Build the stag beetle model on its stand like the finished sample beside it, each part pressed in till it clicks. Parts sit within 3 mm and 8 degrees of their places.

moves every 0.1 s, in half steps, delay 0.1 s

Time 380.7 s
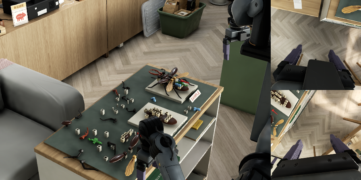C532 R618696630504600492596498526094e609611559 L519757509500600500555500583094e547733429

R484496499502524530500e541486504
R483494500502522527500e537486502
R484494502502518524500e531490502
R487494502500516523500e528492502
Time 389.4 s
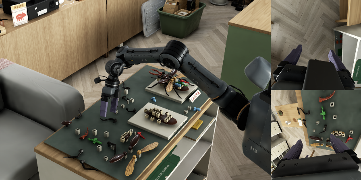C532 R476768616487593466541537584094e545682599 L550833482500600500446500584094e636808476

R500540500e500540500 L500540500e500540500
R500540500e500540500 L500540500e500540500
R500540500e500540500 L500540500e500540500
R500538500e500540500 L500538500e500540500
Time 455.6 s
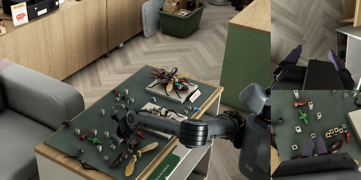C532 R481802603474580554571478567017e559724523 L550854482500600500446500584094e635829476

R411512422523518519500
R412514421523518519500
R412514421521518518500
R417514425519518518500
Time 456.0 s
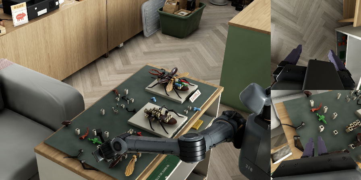C532 R462805585473566570583479552017e556737521 L550854482500600500446500584094e635829476

R430522437517514517500
R447530451514510511500
R470522474
R490506493503500503500
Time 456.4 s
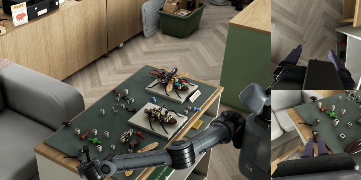C532 R450810575475557578589481542017e549748526 L550854482500600500446500584094e635829476

hold
hold
R497508511499498501500
R493518524499496504500
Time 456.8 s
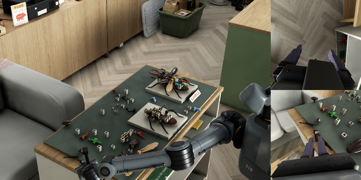C532 R450810575473556578588482543017e549748525 L550854482500600500446500584094e635829476

R492520528
R492516526
R492512517
R496508510
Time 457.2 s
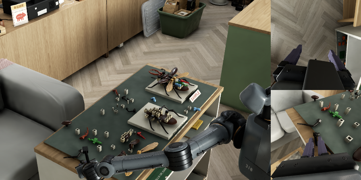C532 R448814581472556578588484544017e547751527 L550854482500600500446500584094e635829476

R499504504
hold
R500502503500500500483
hold
hold
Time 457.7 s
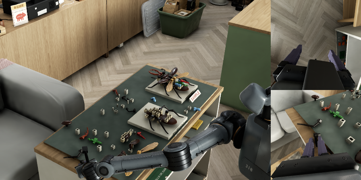C532 R448814581471556578588484544017e547751527 L550854482500600500446500584094e635829476

hold
hold
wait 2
R500494500
R500486500
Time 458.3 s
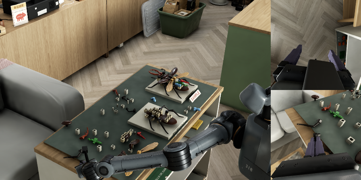C532 R448814581471556578588484544007e547751527 L550854482500600500446500584094e635829476

R500474500
R500472500
R500482500
hold
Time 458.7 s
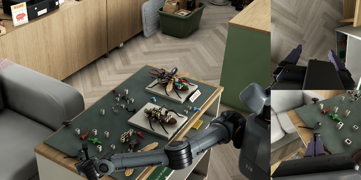C532 R448809581471556578588484544007e548748527 L550854482500600500446500584094e635829476

hold
R502466507496496501500
R502438518489490503500
R503454540472478506500
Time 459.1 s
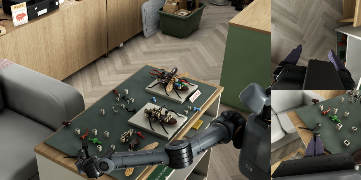C532 R448804583469557576587486547007e550743526 L550854482500600500446500584094e635829476

R508486561459468508500
R512496571452462509500e498414537
R514496572451460511500
R512496568451460511500
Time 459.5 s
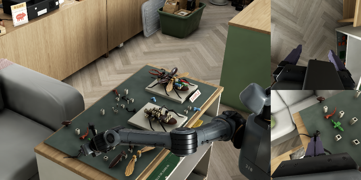C532 R450800596450574545573508568007e549725533 L550854482500600500446500584094e635829476

R512494568451460511500
R514492566451460511500
R515490568451462511500
R515488568451462511500
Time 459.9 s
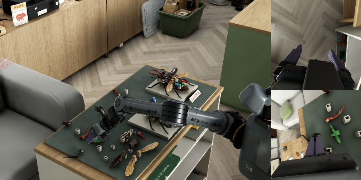C532 R453799610437578499550541577007e540712565 L550854482500600500446500584094e635829476

R517488566452460512500
R518488565453462511500
R519488561458464509500
R519490555462468508500e531570675
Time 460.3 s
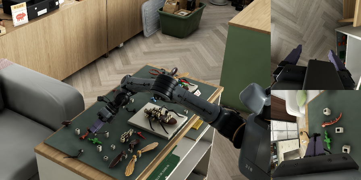C532 R457796625438565456525570567007e538719608 L550854482500600500446500584094e635829476

R518496545469474506500e545574658
R515498537472478506500e559582641
R512504534477482506500e560600622
R509526528485488504500e549600587
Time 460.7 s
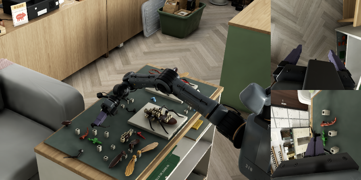C532 R460795634446548431509585552007e550737640 L550854482500600500446500584094e635829476

R506544517492494503500e533576552
R502532507
hold
hold
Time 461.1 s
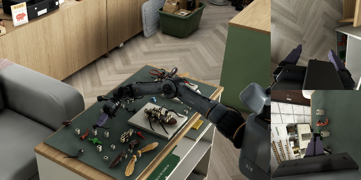C532 R461801637448543426505588548007e554748646 L551854482500600500446500584094e635829476

hold
R501506499496500499500
R501510499493498499500
R501512501
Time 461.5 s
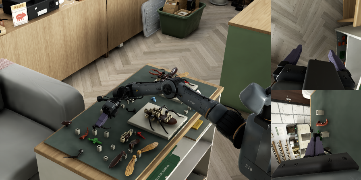C532 R461802637449542425505588546007e556751648 L550854482500600500446500584094e635829476

R500510500
R499512499
R500514500
hold
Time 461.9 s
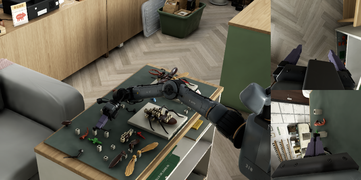C532 R461804637449541424505589545007e557752649 L550854482500600500446500584094e635829476

hold
hold
R500500500500500500510
R500500500500500500509
hold
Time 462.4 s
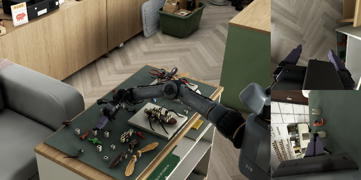C532 R461805637449541424505589545007e557752649 L550854482500600500446500584094e635829476

hold
R501498504
R513488521
R523474534500500500506e516500512
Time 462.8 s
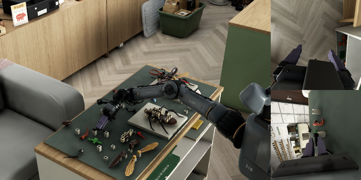C532 R462805638449541424505589545016e557753649 L550854482500600500446500584094e635829476

R517456525504502499500e506466506
R504444510510504496500e491432489
R491462497524508487500e474390458
R483490489538512478500e462368424
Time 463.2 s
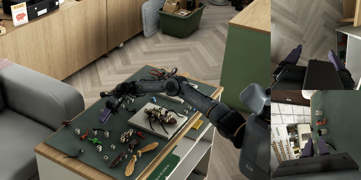C532 R465796643449545427507587549022e558745649 L551854482500600500446500584094e635829476

R484506488548516474500
R486510489551516474500
R487510490552516472500e448426366
R487508490550518471500e453452362
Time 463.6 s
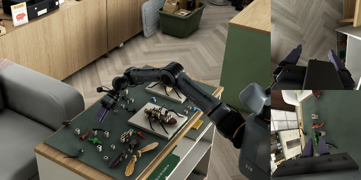C532 R461796640454577457530560574022e546715620 L550854482500600500446500584094e635829476

R486506489550516471500
R487504490552516472500
R487504490551516474500
R489506492545516474500
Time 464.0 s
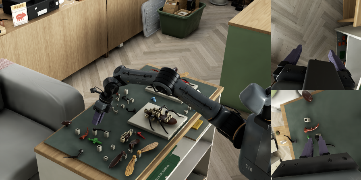C532 R458797638469595496549520585022e538713593 L550854482500600500446500584094e635829476

R494504494529510484500
hold
hold
R500500503
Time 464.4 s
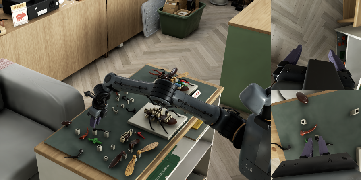C532 R457798637479597515555500583022e536715585 L550854482500600500446500584094e635829476

hold
R499502501496500501500
R500506506493500504500
R500512508493500504500
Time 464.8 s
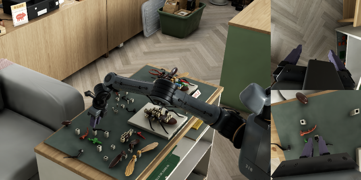C532 R457798638478597513555502583022e536715587 L550854482500600500446500584094e635829476

R497520506
R494526503
R493528502
R494524503
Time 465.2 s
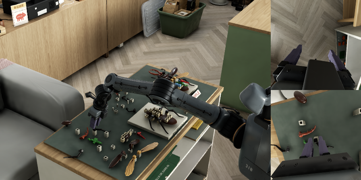C532 R456803639476597510555505583022e535718589 L550854482500600500446500584094e635829476

R496516501
hold
hold
R500500500500500500478
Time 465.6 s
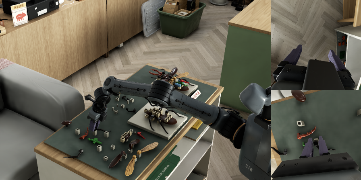C532 R455806639476597510555505583022e534719590 L550854482500600500446500584094e635829476

hold
hold
hold
hold
hold
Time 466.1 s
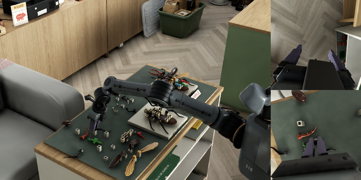C532 R455806639476597510555505583013e534720590 L550854482500600500446500584094e635829476

hold
R500494500
R501486501
R500476500
R500472500
